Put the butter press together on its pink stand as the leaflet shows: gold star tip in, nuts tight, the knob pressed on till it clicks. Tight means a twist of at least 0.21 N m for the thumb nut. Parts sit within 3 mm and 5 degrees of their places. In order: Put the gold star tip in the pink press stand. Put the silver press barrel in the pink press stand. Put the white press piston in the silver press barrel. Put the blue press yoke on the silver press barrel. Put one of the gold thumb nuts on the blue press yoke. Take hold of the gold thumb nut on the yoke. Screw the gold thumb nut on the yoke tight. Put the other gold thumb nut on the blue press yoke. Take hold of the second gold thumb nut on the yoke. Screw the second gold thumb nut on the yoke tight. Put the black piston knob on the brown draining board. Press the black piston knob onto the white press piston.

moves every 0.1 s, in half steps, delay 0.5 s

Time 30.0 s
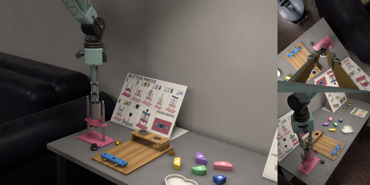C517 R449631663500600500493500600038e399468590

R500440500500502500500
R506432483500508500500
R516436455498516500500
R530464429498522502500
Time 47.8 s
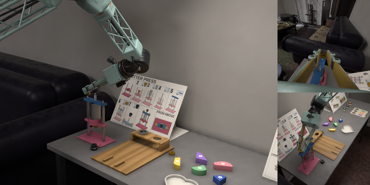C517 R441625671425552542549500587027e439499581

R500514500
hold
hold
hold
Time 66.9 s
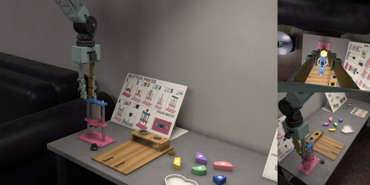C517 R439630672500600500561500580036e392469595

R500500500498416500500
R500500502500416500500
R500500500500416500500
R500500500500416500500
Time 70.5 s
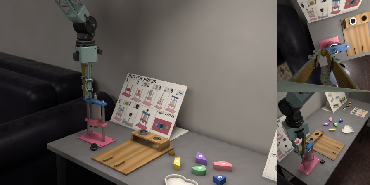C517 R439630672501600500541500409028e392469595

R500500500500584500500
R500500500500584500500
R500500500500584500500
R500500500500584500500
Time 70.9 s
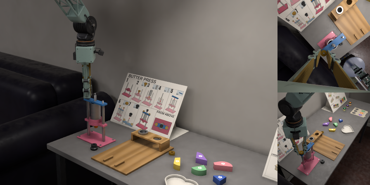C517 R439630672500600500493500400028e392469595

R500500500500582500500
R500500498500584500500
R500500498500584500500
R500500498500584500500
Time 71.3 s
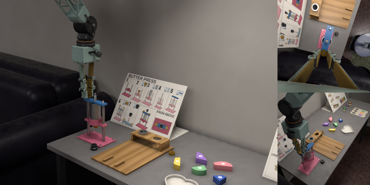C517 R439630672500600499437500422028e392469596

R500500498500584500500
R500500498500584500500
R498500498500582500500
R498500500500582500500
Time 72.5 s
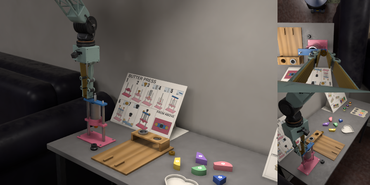C517 R439630672500600500439500580028e392469595

R498498500500584500500
R498498500500584500500
R498498500500584500500
R500498500500584500500
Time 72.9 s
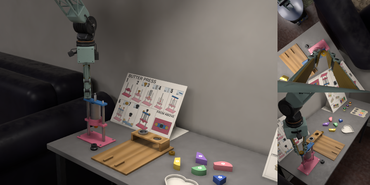C517 R439630672501600500503500600028e392469595

R498498500500582500500
R500498500500582500500
R498498500502584500500
R500498500502584500500
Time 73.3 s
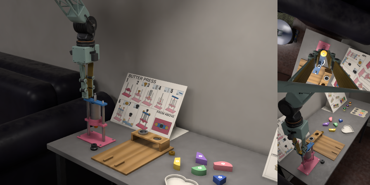C517 R439631672501600500553500585028e392469596

R500498500502584500500
R500498500500584500500
R498498500500566500500
R498498500500534500500
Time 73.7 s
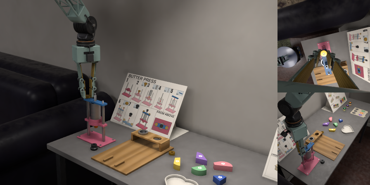C517 R439631672500600499592500540028e392470596

hold
hold
R500498500500498500510
R500498500500498500509
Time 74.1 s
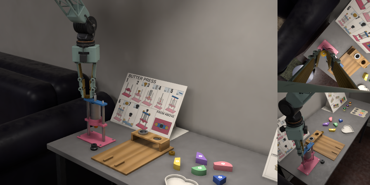C517 R439631672500600500598500480028e392469595

hold
hold
hold
hold
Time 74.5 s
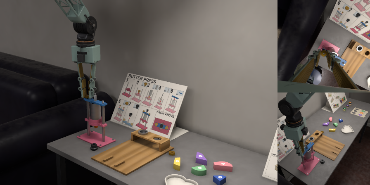C517 R439631672500600500594499466028e392469595

hold
hold
hold
hold
R500502500500496500500
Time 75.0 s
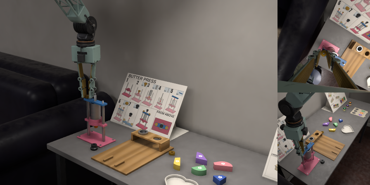C517 R439631672500600500594499466027e392469595

R500502500500468500500
R500502500500436500500
R500500500500418500500
R500500500500416500500
R500500500500416500500
R500500500500416500500
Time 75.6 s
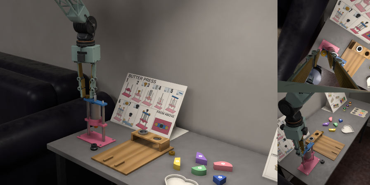C517 R439631672500600500595499469037e392469595

R500500500498416500500
R500500500498416500500
R500500500500416500500
R500500500500418500500
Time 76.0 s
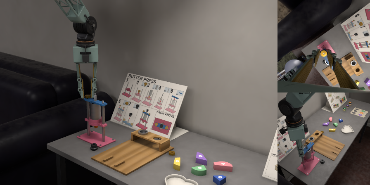C517 R439631672501600500598499518037e392469595

R500498500500418500500
R500500500500416500500
R500500500500416500500
R500500500500418500500
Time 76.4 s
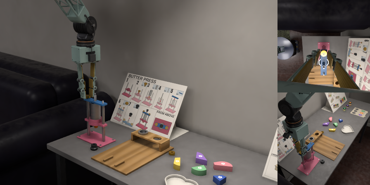C517 R439631672500600499564500576037e392469596

R500500500498418500500
R500500500498416500500
R500500500500416500500
R500500500500416500500
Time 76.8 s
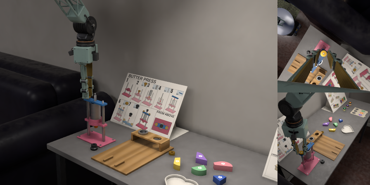C517 R439631672501600500517500599037e392469595

R500500500500418500500
R500500500500416500500
R500500500500416500500
R500498500500416500500
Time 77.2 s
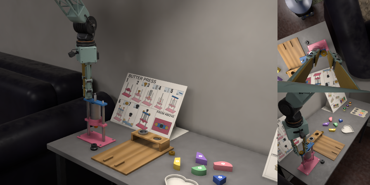C517 R439630672501600500458501591037e392469596

R500500500498418500500
R500502500498418500500
R500500500500416500500
R500500500500416500500
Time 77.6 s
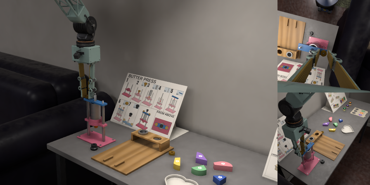C517 R439631672501600500414500551037e392469595

R500500500500418500500
R500500500500418500500
R500500500500416500500
R500498500500416500500
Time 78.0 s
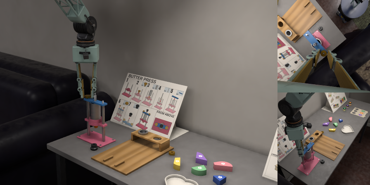C517 R439631672500600499400500493037e392469596

R500500500500416500500
R500500500500416500500
R500500500500418500500
R500500500500418500500
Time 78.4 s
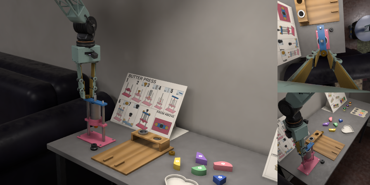C517 R439631672500600500421500438037e392469595

R500500500498416500500
R500500500500416500500
R500502500500438500500
R502500500500470500500
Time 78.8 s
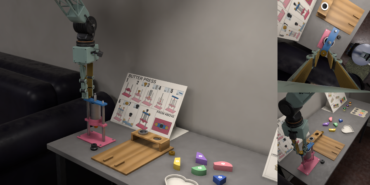C517 R439630672500600500471500404037e392469595

hold
R500500500
hold
hold
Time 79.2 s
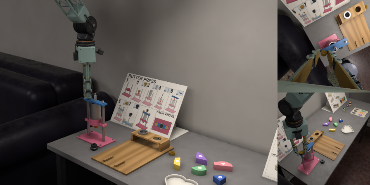C517 R439631672500600500531500405037e392469595

R500500500500502500463
hold
R500500500500500500500
hold
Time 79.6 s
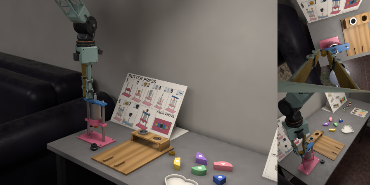C517 R439631672500600500543500410037e392469595

R500500500500508500500
R500500500500536500500
R500500500500566500500
R500500500500582500500
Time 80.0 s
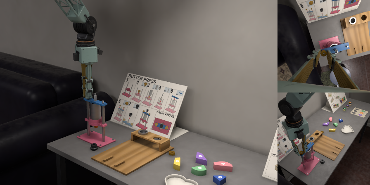C517 R439631672500600500542500409028e392469595

R500500500500584500500
R500500500500584500500
R500500500500584500500
R500500500500584500500
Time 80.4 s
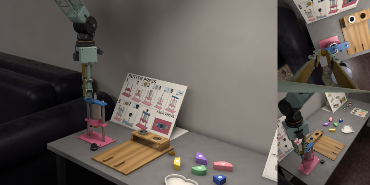C517 R439631672500600500527500404027e392469595

R500500500500584500500
R500500500500584500500
R500500500500584500500
R500500500500584500500
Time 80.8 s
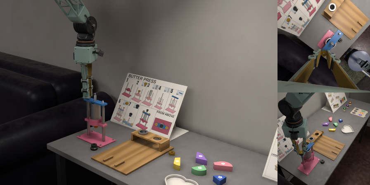C517 R439631672500600500474500403027e392469596

R500500500500582500500
R500500498500582498500
R500500498500584498500
R500500500500584500500
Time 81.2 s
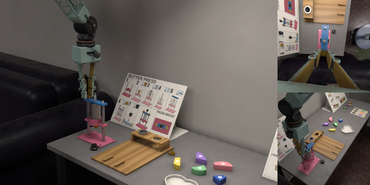C517 R439631672500600499424500435027e392470596

R500500500500584500500
R500498500500584500500
R500498500500584500500
R500498498500584500500
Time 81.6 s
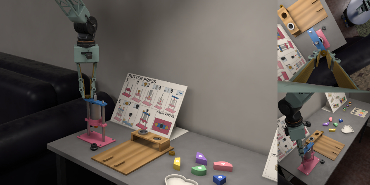C517 R439631672500600500401500490027e392470596

R500498500500584500500
R498498500500584500500
R498498500500584500500
R498498500500584500500
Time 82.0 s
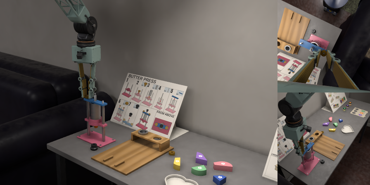C517 R439631672500600500413500549027e392469596

R500498500500582500500
R500498500500584500500
R498498500500584500500
R498498500500584498500
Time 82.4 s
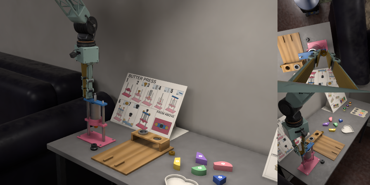C517 R439631672500600500463500593027e392469596

R498498500500582498500
R498498500500584500500
R500498500502584502500
R500498500502584500500
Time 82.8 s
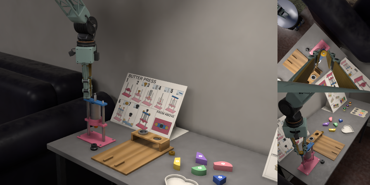C517 R439631672500600500515500599027e393470595

R500498500500586500500
R500498500500580500500
R500500500500568500500
R500500500500562500500
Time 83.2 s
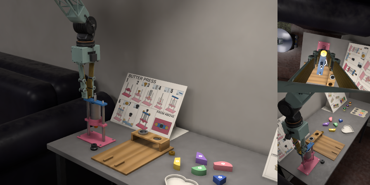C517 R439631672501600499568500573027e392469596

R498500500500558500500
R500500500500542500500
hold
R500500500500504500500
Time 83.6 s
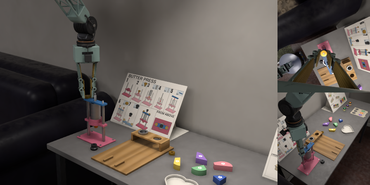C517 R439631672500600500597500524030e392469595

hold
hold
R500500500500500500510
hold
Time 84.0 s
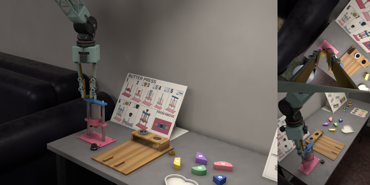C517 R439631672500600500599500484027e392469595

hold
hold
hold
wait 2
R500500500500476500500
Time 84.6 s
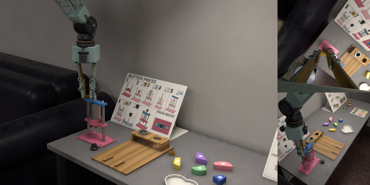C517 R439631672500600500599500483031e392469595

R500500500500444500500
R500500500500422500500
R500500500500416500500
R500500500500416500500
R500500500500434500500
R500500500500466500500
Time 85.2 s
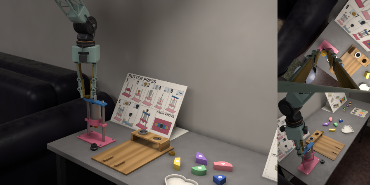C517 R439631672500600500600500494037e392469595

hold
hold
R500500500500502500463
hold
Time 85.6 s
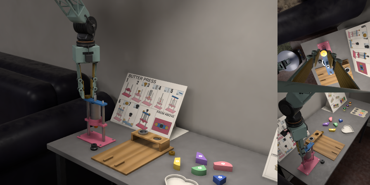C517 R439631672500600500589500545037e392469595

hold
hold
hold
hold
hold
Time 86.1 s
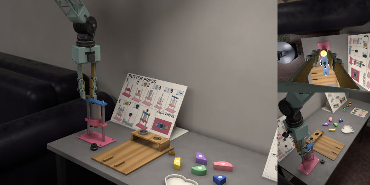C517 R439631672500600500582500558037e392469595

hold
R500500500500502500500
R500500500500514500500
R500500500500528500500
R500500500500538500500
R500500500500538500500
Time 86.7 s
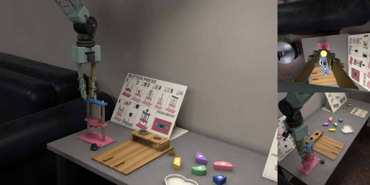C517 R439631672500600500582500557027e392469595

R500500500500524500500
R500500500500510500500
hold
hold
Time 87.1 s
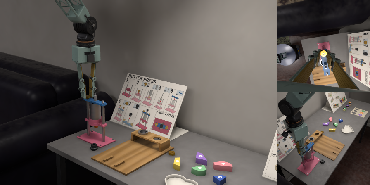C517 R439631672500600500586500550028e392469595

R500500500500516500500
R500500500500532500500
R500500500500538500500
R500500500500536500500
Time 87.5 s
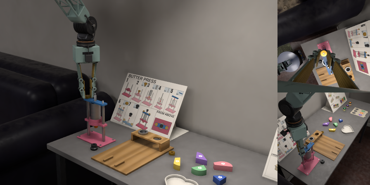C517 R439631672500600500594500535029e392469595

R500500500500522500500
R500500500500510500500
hold
hold
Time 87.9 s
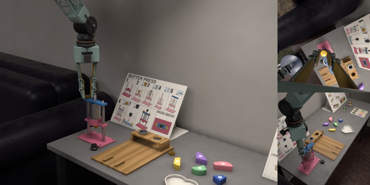C517 R439631672500600500598500519029e392469596

R500500500500514500500
R500500500500528500500
R500500500500536500500
R500500500500534500500
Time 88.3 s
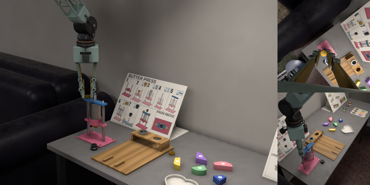C517 R439631672500600500600500509029e392469596

R500500500500522500500
hold
hold
R500500500500500500510
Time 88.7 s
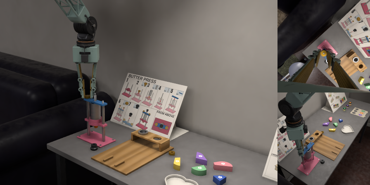C517 R439631672500600500600500493028e392469596

hold
hold
hold
hold
hold
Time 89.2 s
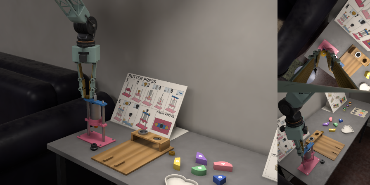C517 R439631672500600500599500483027e392469596

R500500500500496500500
R500500500500468500500
R500500500500436500500
R498500500500418500500
R498498500500416500500
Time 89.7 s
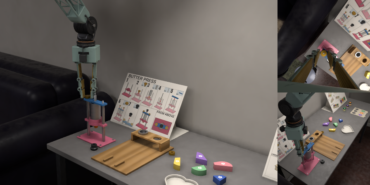C517 R439631672500600499599500483037e392469596

R500498500500418500500
R502500500500444500500
R500502500500476500500
hold
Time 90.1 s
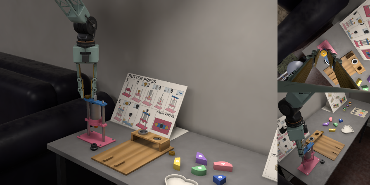C517 R439631672500600500599500513037e392469596

R500500500500500500500
hold
hold
R500500500500500500463
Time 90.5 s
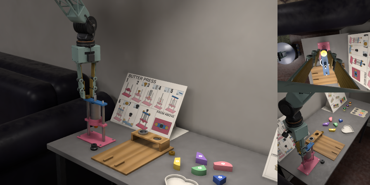C517 R439631672500600500582500558037e392469595

hold
hold
hold
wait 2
R500498500500502500500
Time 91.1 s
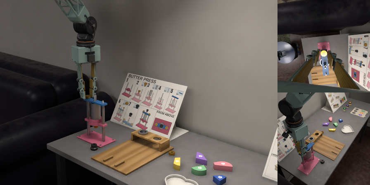C517 R439631672500600500582500558036e392469596

R500498500500512500500
R498498500500526500500
R500498500500536500500
R500500500500540500500
R500500500500528500500
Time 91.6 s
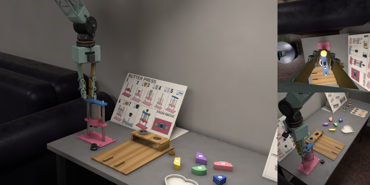C517 R439631672500600500582500558027e392469596

hold
R500500500500504500500
hold
hold
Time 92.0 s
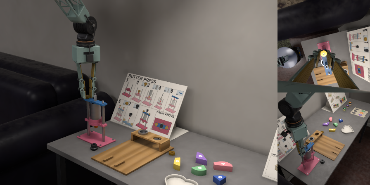C517 R439631672500600499590500543028e392469596

R500500500500514500500
R500500500500528500500
R500500500500536500500
R500500500500536500500
R500500500500526500500
